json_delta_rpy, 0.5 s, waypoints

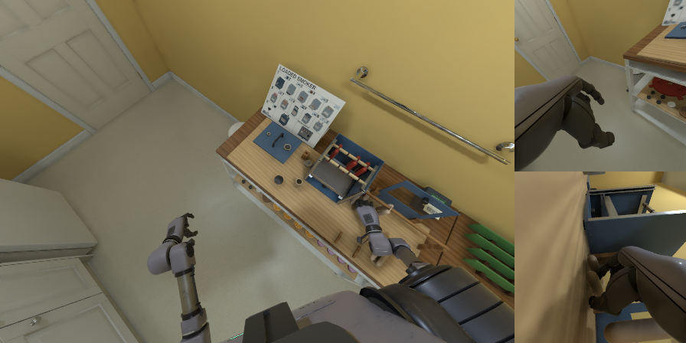R 186 -599 33, 46 -67 -58, 89 30 35, 17, tips 15 24 124, 22 68 125, 5 43 74, -11 40 66, -27 37 60. L 363 237 126, 2 -27 -96, -99 -13 1, 36, tips 15 -11 124, 24 -81 126, 5 -43 74, -11 -40 66, -27 -38 59. Base. Camera 213 -19 935, 34 -12 -93, -33 -94 0

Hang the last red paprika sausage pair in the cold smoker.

{"right": {"position": {"x": -0.7, "y": -0.7, "z": 0.3}, "rotation": {"roll": 0.0, "pitch": 0.2, "yaw": -0.1}, "grip": 0.11, "thumb": {"thumb_x": 0.0, "thumb_y": 3.5, "thumb_z": 0.0}, "index": {"index_x": 0.0, "index_y": -4.6, "index_z": 0.1}, "middle": {"middle_x": 0.0, "middle_y": 0.0, "middle_z": 0.6}, "ring": {"ring_x": 0.0, "ring_y": 0.0, "ring_z": 0.6}, "little": {"little_x": 0.0, "little_y": 0.0, "little_z": 0.3}}, "left": {"position": {"x": -0.3, "y": -0.2, "z": -0.1}, "thumb": {"thumb_x": 0.0, "thumb_y": 0.8, "thumb_z": 0.0}, "index": {"index_x": -0.4, "index_y": 0.5, "index_z": 0.0}, "middle": {"middle_x": 0.0, "middle_y": -0.1, "middle_z": -0.7}, "ring": {"ring_x": -0.2, "ring_y": 0.1, "ring_z": -0.8}, "little": {"little_x": -0.2, "little_y": 0.0, "little_z": -0.3}}, "base": {"forward": -0.1, "left": -0.1, "turn_left": 0.0}}
